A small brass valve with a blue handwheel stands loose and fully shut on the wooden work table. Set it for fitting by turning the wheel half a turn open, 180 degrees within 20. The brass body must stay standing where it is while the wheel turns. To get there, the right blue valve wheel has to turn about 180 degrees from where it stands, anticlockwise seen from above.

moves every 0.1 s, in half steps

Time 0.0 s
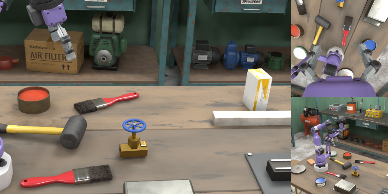C529 R460601484521596520548508413082

R500500500500500500460
R504504502497500500460
R510510505493500498460
R521520511485500492500
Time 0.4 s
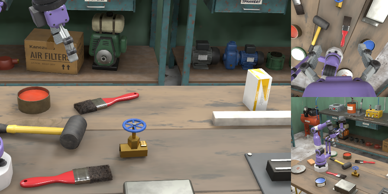C529 R462602485522596516548504412076

R533532518476500487460
R538534517479500484469
R532526517486498485500
R525522518493498487500
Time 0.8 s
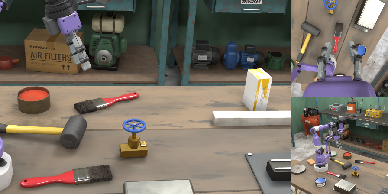C529 R470609489532595503548487413037

R524522516496498487500
R522520515496500487500
R532530519493498484500
R551550528495496480500
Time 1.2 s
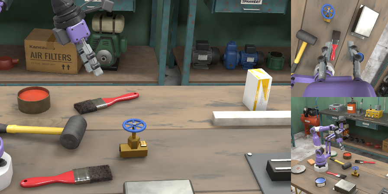C529 R477616493542591499547478415037

R563566537501494483500
R564572542505492490500
R560574540504490502500
R554576537505490514500
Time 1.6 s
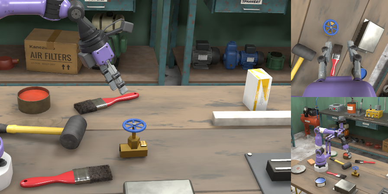C529 R490632502544590504552478417037

R547572533504492524500
R537564525501494530500
R528556518498494532500
R519548512496494534500
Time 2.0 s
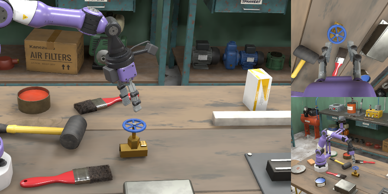C529 R498646507522598505559491420037

R513538507495496532500
R510530505493498528500
R506522503494498522500
R501514501497498514500
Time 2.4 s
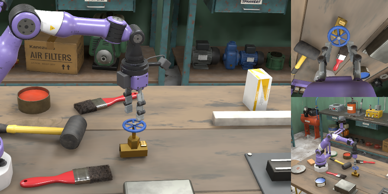C529 R499652508502600500562499421037

R501508501498498507500
hold
hold
hold
R500506500
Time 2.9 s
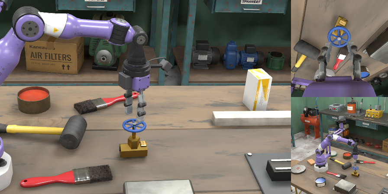C529 R499652508500600500562500422037

R501514501
R503518503
R501522501
R501520501
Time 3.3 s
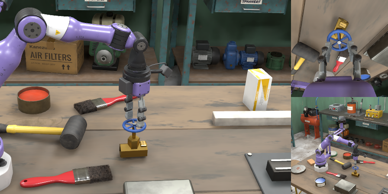C529 R500657509500600500562500422037

R501516501
R499510501
R499508501
hold
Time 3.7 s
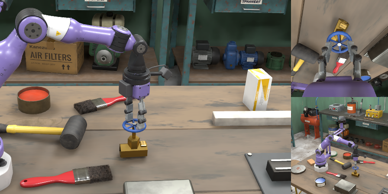C529 R500658509500600500562500422037

hold
R499514499
R499520499
R499524499500492500500
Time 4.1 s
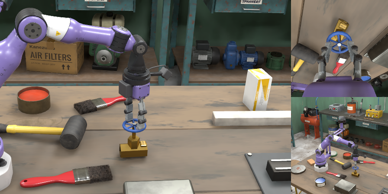C529 R500658509501600500563500422039

R497526500500480500497
R497524500499462501500
R497524500500446503500
R499524499500430503495
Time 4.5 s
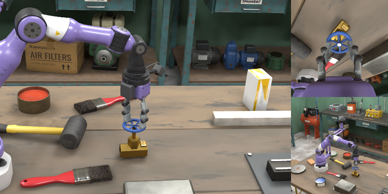C529 R500658509501600501584500446039

R497524500499420501500
R497526500499418501500
R497526500499418501500
R499524499499418501500
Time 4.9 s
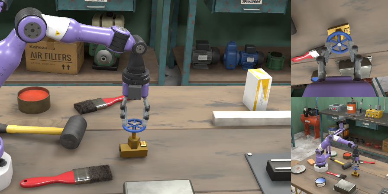C529 R500658509501600500600499505039

R499524499500416503500
R499526499500416503500
R497526500500418500500
R497526500500418500500
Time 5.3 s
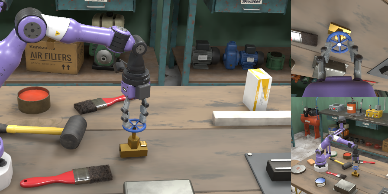C529 R500658509501600501578499562039

R499524499499416501500
R499524499499416501500
R499526499499418501500
R499526499499418501500
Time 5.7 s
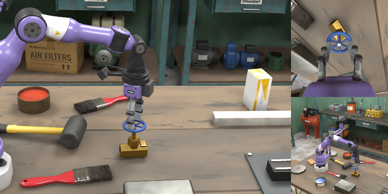C529 R500658509501600500527500596039

R499524499499416501500
R499524499500416500500
R499526499500418500500
R499526499499420501500
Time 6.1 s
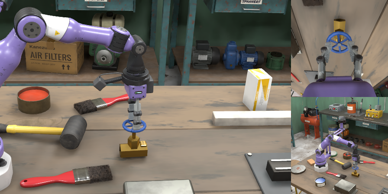C529 R499658509501600501466500594039

R499524499499426501500
R499524499499444501500
R499526499499464501500
R499526499499482501500
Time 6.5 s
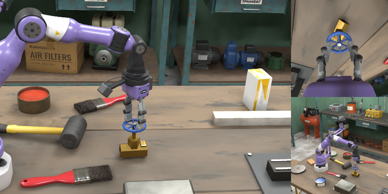C529 R499658509500600501435500576039

hold
hold
R499510499500500500510
R499496499500500500504
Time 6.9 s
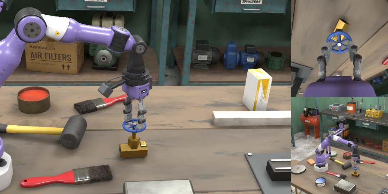C529 R499658509500600501434500575037

R499476499500500497500
R500458500503498489540
R501456501506498478540
R503460500509500472540
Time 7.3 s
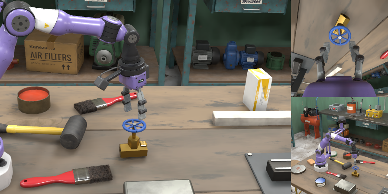C529 R499650509512599504434505575049

R501462499509500469538
R500462500511500468500
R497466500511500468500
R496470498511500468500
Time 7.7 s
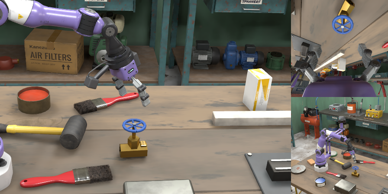C529 R499642509536592512436515576082

R493472498511500468500
R492476497511500471500
R494484497508500479500
R496490498505500487500
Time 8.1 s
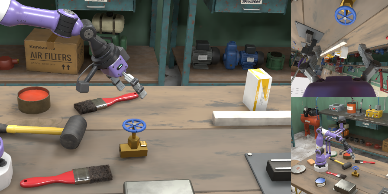C529 R498637508553583518440522577082

hold
hold
hold
hold
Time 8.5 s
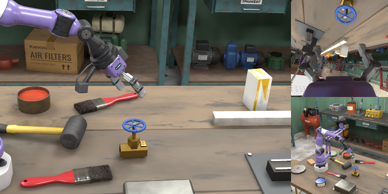C529 R498637508554582519440522577082

hold
hold
hold
hold
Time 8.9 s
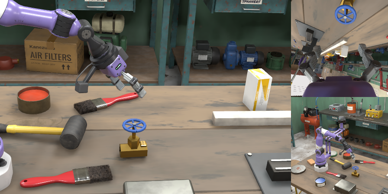C529 R498637508554582519440522577082

done
